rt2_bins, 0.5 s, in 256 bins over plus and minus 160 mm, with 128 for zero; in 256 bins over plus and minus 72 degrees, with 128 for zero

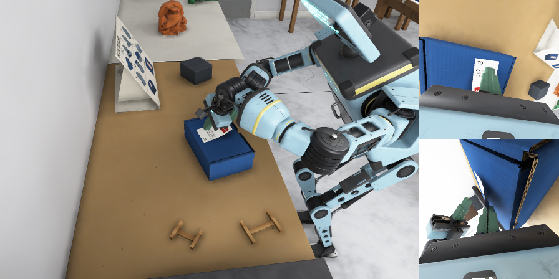R 572 84 111, 58 73 -37, -40 -14 -90, 0. L 648 141 140, 29 -34 -89, 30 -86 42, 0. Base. Camera 722 1010 841, -7 -75 -66, -100 7 3

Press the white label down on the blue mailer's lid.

0 128 128 127 128 129 128 217 135 114 91 128 128 128 254 128 128 128
